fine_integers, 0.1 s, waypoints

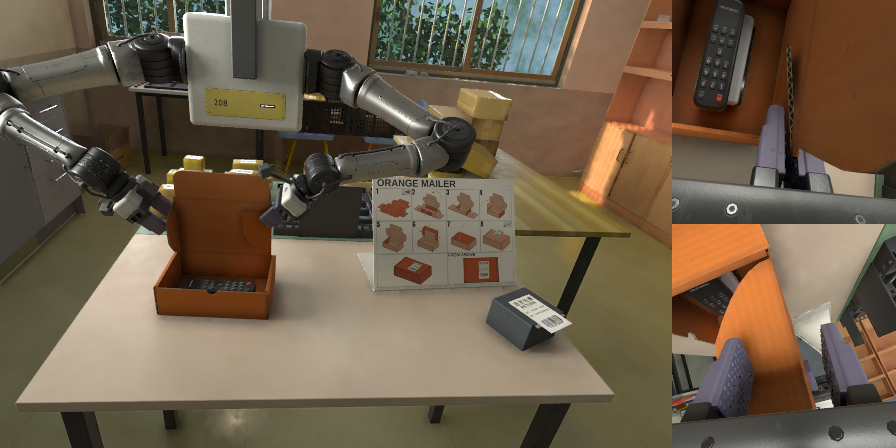R 330 -162 974, -16 68 -71, -97 2 24, 54. L 332 81 989, -8 -68 -73, -99 1 10, 5. Base. Camera 1216 137 1436, -88 11 -45, 7 99 9
32985,-16187,97401,-17396,19538,9430,5404,33183,8110,98894,17761,-17262,5960,477,0,0,0

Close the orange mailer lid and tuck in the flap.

32650,-13208,98810,-17551,18693,8021,1405,33102,8030,98889,17645,-17219,5816,0,-12,24,-8
